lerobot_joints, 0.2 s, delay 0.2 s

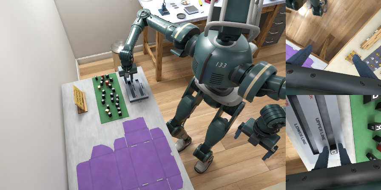R joints 87 94 -103 124 -99 77 -35, 308 -410 32, 0 0 -100, 91 -42 0, 26. L joints 15 109 4 128 117 -94 37, 292 356 240, 0 0 -100, 0 100 0, 110. Torso joints 393. Base. Camera 835 390 1031, -40 -50 -77, -75 66 -4
{"right_j1.pos": 87.3, "right_j2.pos": 94.3, "right_j3.pos": -102.9, "right_j4.pos": 123.6, "right_j5.pos": -98.5, "right_j6.pos": 76.8, "right_j7.pos": -34.9, "right_grip.pos": 24, "left_j1.pos": 15.1, "left_j2.pos": 109.3, "left_j3.pos": 4.3, "left_j4.pos": 127.9, "left_j5.pos": 117.0, "left_j6.pos": -93.7, "left_j7.pos": 37.0, "left_grip.pos": 100, "t1.pos": 392.8, "forward.pos": 0.0, "left.pos": 0.0, "turn_left.pos": 0.0}

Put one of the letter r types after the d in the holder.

{"right_j1.pos": 88.6, "right_j2.pos": 95.0, "right_j3.pos": -100.6, "right_j4.pos": 124.3, "right_j5.pos": -96.7, "right_j6.pos": 79.8, "right_j7.pos": -35.3, "right_grip.pos": 24, "left_j1.pos": 15.3, "left_j2.pos": 109.2, "left_j3.pos": 4.2, "left_j4.pos": 127.9, "left_j5.pos": 117.0, "left_j6.pos": -93.7, "left_j7.pos": 37.0, "left_grip.pos": 100, "t1.pos": 392.8, "forward.pos": -0.1, "left.pos": -0.1, "turn_left.pos": 0.0}
